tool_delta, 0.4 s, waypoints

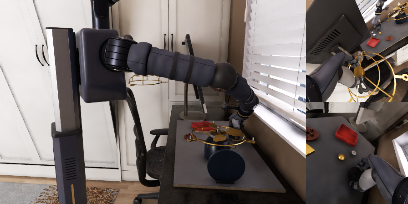R 394 413 1010, -1 100 0, 0 0 100, 31, tips 15 15 125, 15 77 126, 6 44 71, -10 41 63, -21 40 57. L -54 129 1357, -1 100 0, -100 -1 8, 33, tips 15 -24 124, 23 -71 126, 7 -72 125, -10 -43 56, -22 -42 51. Base. Camera 454, 0 23 97, 100 2 0

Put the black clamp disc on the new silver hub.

R500499476500500500496t500503500i500498500m500500501r500500501l501500501 L501500499500500500485t502481495i501510498m498510496r500500500l500500500 B500500500
